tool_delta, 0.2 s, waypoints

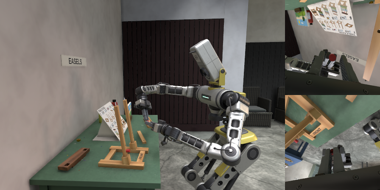R 20 327 1183, 16 80 -58, 65 35 67, 6. L 38 347 1154, -67 -9 74, -70 -27 -67, 38. Base. Camera 1198, 0 14 99, 100 1 0

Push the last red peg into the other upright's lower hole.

R500500500500500500494 L499500501 B500500500
